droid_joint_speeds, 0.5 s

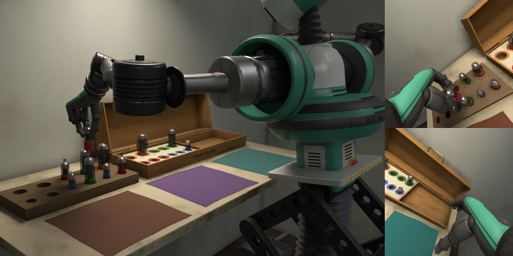R joints 12 111 6 127 87 -57 45, 459 -305 1040, 0 0 -100, 100 0 0, 96, tips 15 -12 123, 21 106 124, 4 106 125, -13 107 122, -28 104 102. L joints 90 82 -79 112 68 -63 37, 528 364 961, 0 1 -100, -100 -6 -1, 17, tips 15 -29 124, 24 -61 125, 6 -61 125, -10 -42 56, -22 -42 51. Torso joints 225. Base. Camera -399 932 1209, 66 -72 -21, -73 -68 2

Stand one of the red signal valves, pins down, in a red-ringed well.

[-0.01, 0.00, 0.00, 0.00, 0.00, 0.01, 0.00, 0.00, 0.000, 0.000, 0.000, 0.000, 0.000, 0.000, 0.000, 0.000, 0.000, 0.000, 0.000, 0.000, 0.000, 0.000, 0.000, -0.07, -0.55, 0.08, 0.13, -0.33, -0.37, 0.60, 0.98, 0.000, 0.000, 0.000, 0.000, 0.000, 0.000, 0.000, 0.000, 0.000, 0.000, 0.000, 0.000, 0.000, 0.000, 0.000, 0.002, 0.000, 0.000, 0.000]
